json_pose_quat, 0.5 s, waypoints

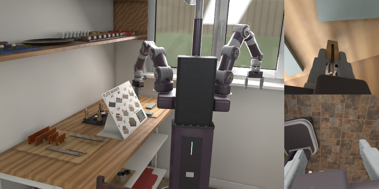R 304 -451 235, 0 0 -100, 0 -100 0, 94. L 482 400 90, 0 0 -100, 71 71 0, 21. Base. Camera -1830 148 717, 96 9 -26, 10 -99 2
{"right": {"position": [0.304, -0.451, 0.235], "rotation": [0.000, -1.000, 0.000, 0.001], "gripper": 0.094}, "left": {"position": [0.482, 0.400, 0.090], "rotation": [0.001, -0.382, -0.924, -0.001], "gripper": 0.021}, "base": [0.000, 0.000, 0.000]}

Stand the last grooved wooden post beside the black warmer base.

{"left": {"position": [0.320, 0.512, 0.113], "rotation": [0.003, -0.242, -0.970, -0.003], "gripper": 0.013}}
